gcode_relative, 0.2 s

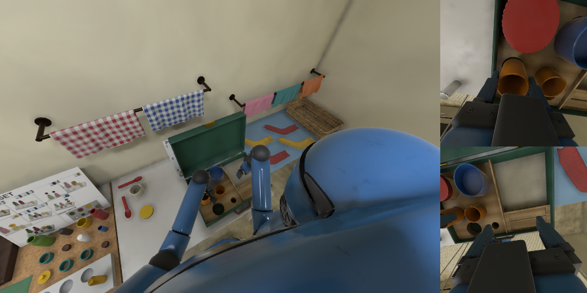R 396 -357 213, 17 0 -99, 0 -100 0, 94. L 429 -109 107, 0 0 -100, 0 -100 0, 61. Base. Head -29 51. Camera 140 -38 925, 53 -31 -79, -49 -87 1

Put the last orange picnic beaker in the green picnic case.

T2 G91 G1 X0.5 Y1.3 Z-1.3 A-0.1 B0.1 C-0.5 S56.7
